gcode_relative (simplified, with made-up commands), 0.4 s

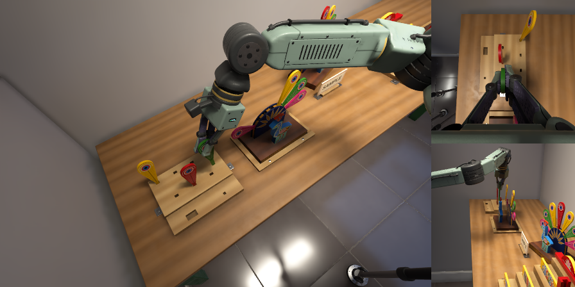R 778 143 172, 11 45 -88, 97 -24 0, 5. Base. Camera 541 300 602, 44 -35 -83, -72 -68 -9

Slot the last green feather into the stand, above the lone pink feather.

G91 G1 X5.0 Y-25.6 Z41.2 A-14.4 B3.5 C-0.3 S0.0
